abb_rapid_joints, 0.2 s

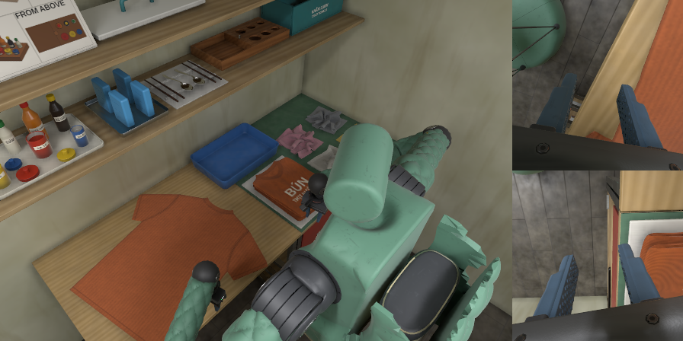R joints 18 75 -56 141 51 -79 -37, 385 -336 144, 0 0 -100, 98 20 0, 41. L joints 9 55 -43 141 45 -99 -15, 401 233 143, 0 -1 -100, 98 21 0, 41. Torso joints 870. Base. Camera -143 568 1440, 49 -51 -71, -72 -70 0
T_ROB_R: MoveAbsJ [17.8,75.5,-55.7,141.1,51.4,-79.4,-37.5], vmax, fine, tool0;
T_ROB_R: g_MoveTo 41.0;
T_ROB_L: MoveAbsJ [9.0,54.5,-42.8,140.6,45.1,-99.2,-14.7], vmax, fine, tool0;
T_ROB_L: g_MoveTo 41.0;
Set_torso [870.0];
Set_base [0.0,0.0,0.0];

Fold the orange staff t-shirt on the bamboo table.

T_ROB_R: MoveAbsJ [17.7,75.6,-55.7,141.1,51.4,-79.2,-37.5], vmax, fine, tool0;
T_ROB_L: MoveAbsJ [9.1,54.5,-42.9,140.7,45.0,-99.3,-14.7], vmax, fine, tool0;
Set_base [15.8,52.0,0.0];
